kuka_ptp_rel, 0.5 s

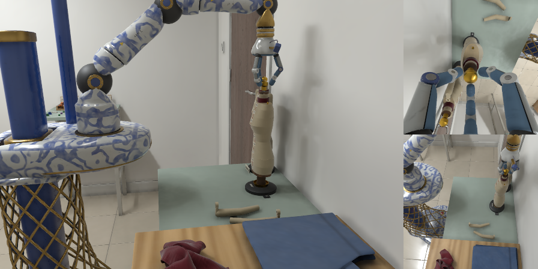R joints -12 43 -25 56 17 85 -166, 635 1 410, 1 1 -100, -92 39 0, 35, tips 0 -25 147, 22 13 147, -22 13 147. Torso joints 590. Base. Camera 260 -1120 533, 13 96 -26, 99 -14 -2

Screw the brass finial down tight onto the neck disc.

GRIP(9.0)
SET_thumb({thumb_x 0.0, thumb_y 6.6, thumb_z 0.1})
SET_index({index_x -6.3, index_y -3.9, index_z -0.8})
SET_middle({middle_x 10.1, middle_y -5.3, middle_z -0.8})
